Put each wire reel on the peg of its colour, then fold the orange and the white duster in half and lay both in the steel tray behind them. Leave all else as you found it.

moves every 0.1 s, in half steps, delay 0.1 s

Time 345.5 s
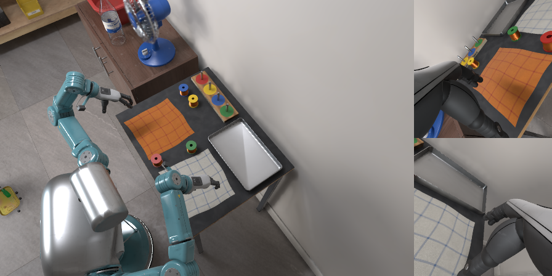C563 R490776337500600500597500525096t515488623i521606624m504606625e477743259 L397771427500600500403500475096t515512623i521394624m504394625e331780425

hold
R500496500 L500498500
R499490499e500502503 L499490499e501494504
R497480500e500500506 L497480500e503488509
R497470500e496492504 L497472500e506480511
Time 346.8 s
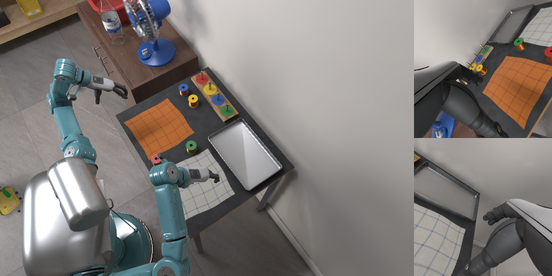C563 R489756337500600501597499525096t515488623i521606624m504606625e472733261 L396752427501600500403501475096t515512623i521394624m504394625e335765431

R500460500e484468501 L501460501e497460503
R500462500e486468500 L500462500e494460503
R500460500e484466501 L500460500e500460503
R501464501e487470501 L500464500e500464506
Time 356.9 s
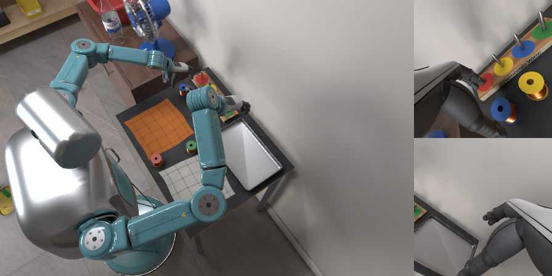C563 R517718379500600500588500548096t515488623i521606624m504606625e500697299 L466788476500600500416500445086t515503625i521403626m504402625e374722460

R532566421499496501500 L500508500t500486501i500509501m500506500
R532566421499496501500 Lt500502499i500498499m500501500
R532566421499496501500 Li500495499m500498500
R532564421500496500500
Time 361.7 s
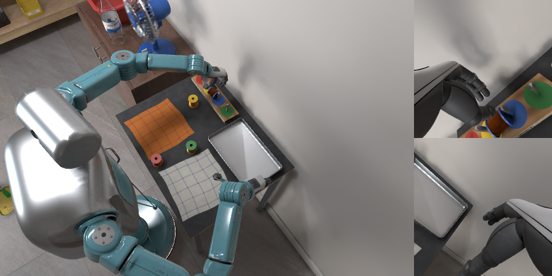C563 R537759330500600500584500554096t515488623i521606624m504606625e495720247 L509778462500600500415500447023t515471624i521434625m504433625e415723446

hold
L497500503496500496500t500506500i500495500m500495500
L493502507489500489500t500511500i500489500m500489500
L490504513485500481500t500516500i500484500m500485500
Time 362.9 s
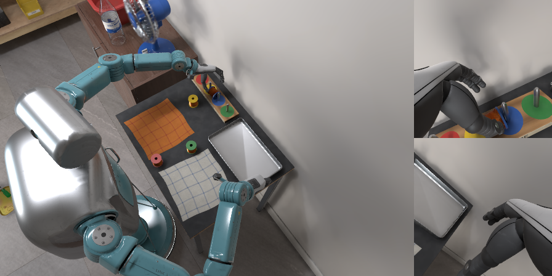C563 R537759330500600500584500554096t515488623i521606624m504606625e495720247 L504783468535589469418513444072t515497624i521410626m504410625e399732451

L494520508483500480500
L496516504489500486500
L497510503493500490500
L497506503496500496500
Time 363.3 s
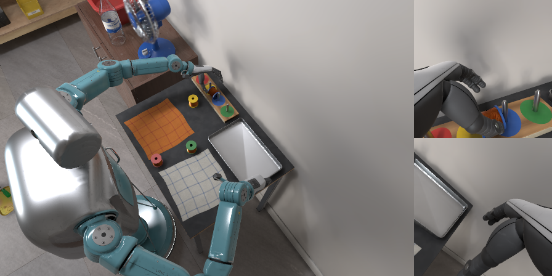C563 R537759330500600500584500554096t515488623i521606624m504606625e495720247 L504787469545580461420517442072t515497624i521410626m504410625e396739449

hold
hold
hold
hold
L501512499501498501500t500498500m500501500
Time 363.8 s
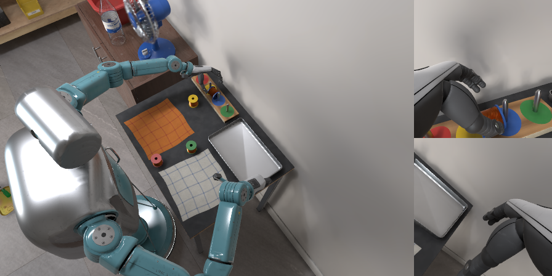C563 R537759330500600500584500554096t515488623i521606624m504606625e495720247 L503787469547579460421517442072t515497624i521410626m504410625e396740449

L503526497501494501500t500493500i500505500m500507500
L503540497501494501500t500487500i500510500m500512500
L501544501t500488500i500510500m500512500
L500540503t500489500i500510500m500512500
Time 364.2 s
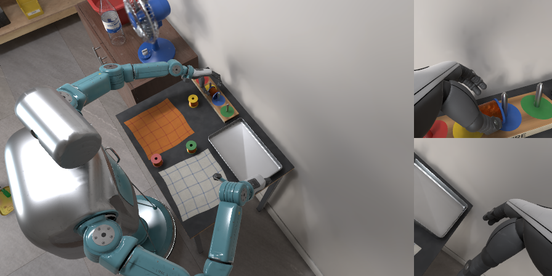C563 R537759330500600500584500554096t515488623i521606624m504606625e495720247 L504793469547579462422517440054t515488624i521417626m504419625e397742447

L500532500t500490500i500512500m500511500
L501518499t500491500i500508500m500505500
L500512500t500503500i500507500m500501500
L500510500501500501500t500496499i500504499m500503499
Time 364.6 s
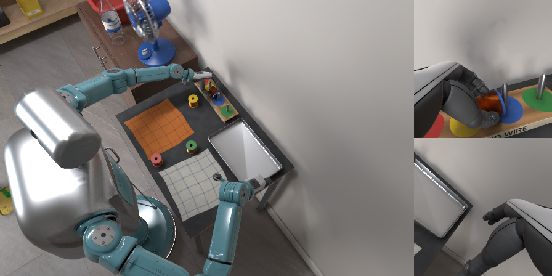C563 R537759330500600500584500554096t515488623i521606624m504606625e495720247 L504798469548579462422517439037t516481625i521429626m504428626e400745444

Lt500483496i500511497m500508498
Lt502470492i499517495m500511497
Lt502468490i499518494m501511496
Lt502471492i499517495m501512496
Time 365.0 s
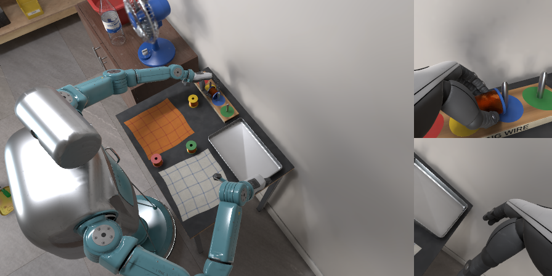C563 R537759330500600500584500554096t515488623i521606624m504606625e495720247 L504799469547580462422517440035t516480624i521430625m504429625e400746444

Lt502470491i499519494m501513496
Lt502468490
Lm500513496
Lt501469491
Lt501470491
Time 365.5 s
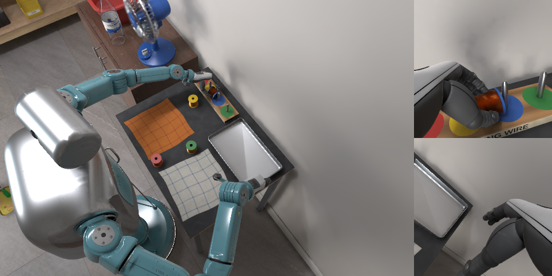C563 R537759330500600500584500554096t515488623i521606624m504606625e495720247 L504799469547580462422517440035t516480624i521431625m504429625e400746444

L500500500t501472492i500517495m501512496
L500488500t501473492
L500472500t501473493i500516496m500511497
L501446501t501476494i500514496m500510497e481464529
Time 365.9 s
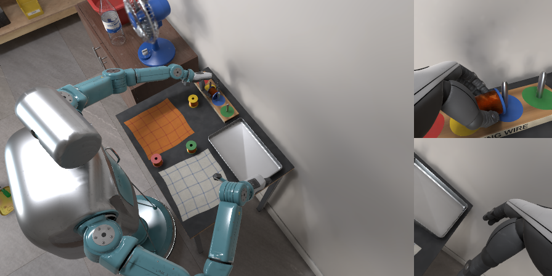C563 R537759330500600500584500554096t515488623i521606624m504606625e495720247 L504799469547580462422517440035t516480624i521431625m504429625e400745444

L500428500t501474494i499515496m500511497
L499424501t501475494i499514496
L500434500
L501458499508504500500t502476494m501510497
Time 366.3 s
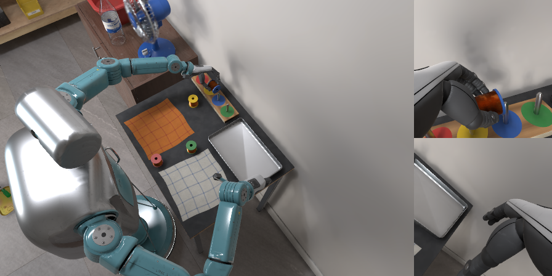C563 R537759330500600500584500554096t515488623i521606624m504606625e495720247 L504784469547580462422517439036t515481625i521431625m504429626e395737451

L500482497516508502500i500513497
L500492497520512500500
L500494497521514499500t502475494
L501494496523514500500i499513496
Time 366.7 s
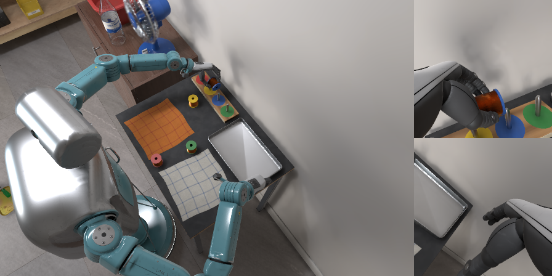C563 R537759330500600500584500554096t515488623i521606624m504606625e495720247 L504780469545584469419524447036t515481624i521431626m505429626e394734452

L501492496524514502500
L503490494527516502500t502477494
L503490494528516500500
L503492494530516502500t502480495i500512497m500511497
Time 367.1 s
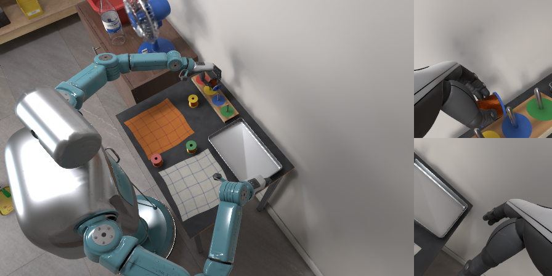C563 R537759330500600500584500554096t515488623i521606624m504606625e495720247 L504779468541589480413532462015t516467622i521440623m505435624e394733453

L503496492530518502500t499512504i501490503m499495502
L504496490530518502500
L501498493518512502500t499513504
L501498496
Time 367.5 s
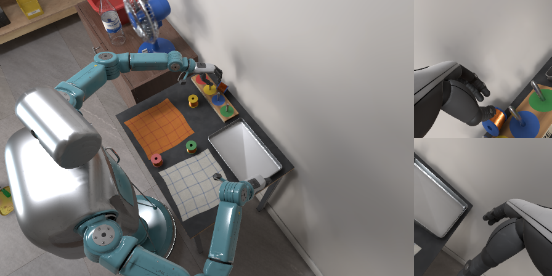C563 R537759330500600500584500554096t515488623i521606624m504606625e495720247 L505778467539592495409537480023t515472624i521434625m504433625e394732453

L500500500
hold
L500500500
L499500501 B500500499
L494500503 B500501497
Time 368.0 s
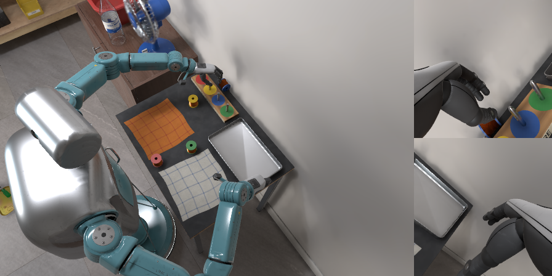C563 R537759330500600500584500554096t515488623i521606624m504606625e495720247 L505778467538592495409537481027t515474625i521432625m504432625e395732453

L490500504500498500500 B500502495
L486500508500496500500 B500502493
L481500513500496500500 B501503491
L479500512500496500500 B501504488
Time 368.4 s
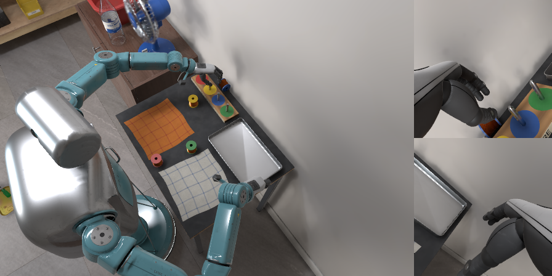C563 R536759328500600500585500553096t515488623i521606624m504606625e493720246 L505778467538592495409537481027t515474625i521432625m504432625e394732454

L474502514500494500500 B501505486
L470500515500492500500 B500505485
L467500518500492500500 B500505483
L463500519500492500500 B501506481
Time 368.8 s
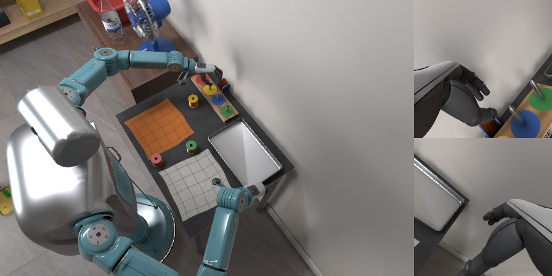C563 R536759323500600500587500549096t515488623i521606624m504606625e489720243 L505778467539592495409537480027t515474625i521432625m504432625e394731458

L462500521500492500500 B501507480
L460502522500492500500 B501507479
L460500522500492500500 B501507478
L459500521500490500500 B501507478
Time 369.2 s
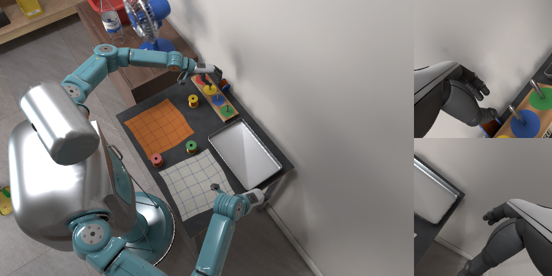C563 R534759316500600500590500543096t515488623i521606624m504606625e483720240 L505778468539592495409537481027t515474625i521432625m504432625e393731462

L457502522500490500500 B501507477
L456500526500490500500 B501507477
L457498525500490500500 B501508477
L457500522500490500500 B501508478
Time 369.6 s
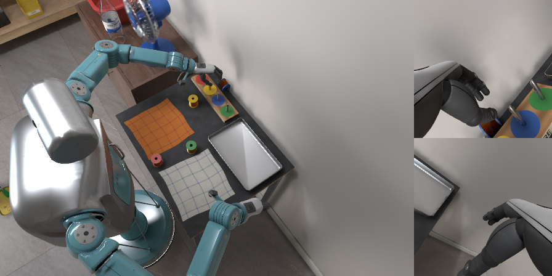C563 R532759309500600500593500537096t515488623i521606624m504606625e476720236 L505778468539592495409537481027t515474625i521432625m504432625e393729467

L457502522499492501500 B502507478
L460500522499492501500 B502506479
L464500521500492500500 B501506480
L466500519500492500500 B500506481
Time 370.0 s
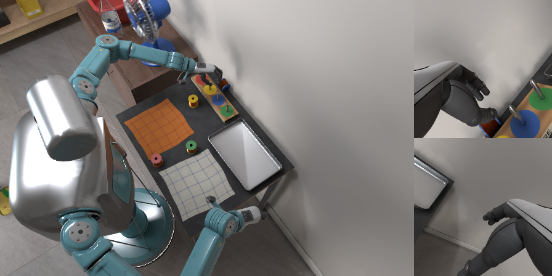C563 R530759303500600500595500531096t515488623i521606624m504606625e469720233 L505778468538592495409537481027t515474625i521432625m504432625e394727471

L466500519500492500500 B500506482
L470500515500494500500 B501506484
L474500514500494500500 B501505486
L479500512500494500500 B501504488
